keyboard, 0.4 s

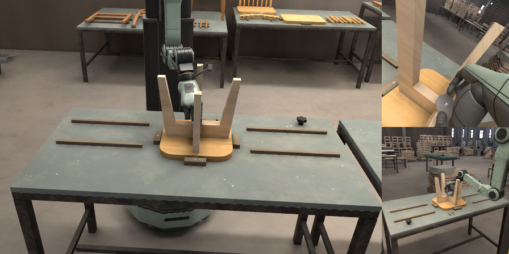R 45 662 1233, 15 99 1, 6 0 -100, 29, tips 22 23 130, 22 88 131, 8 53 77, -13 51 69. Base. Camera 753, 1 49 87, 100 -2 0

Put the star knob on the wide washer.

> r46 s1 z8 thumb -3 -3 7 index -1 5 8 middle 0 0 8 ring 0 -1 7
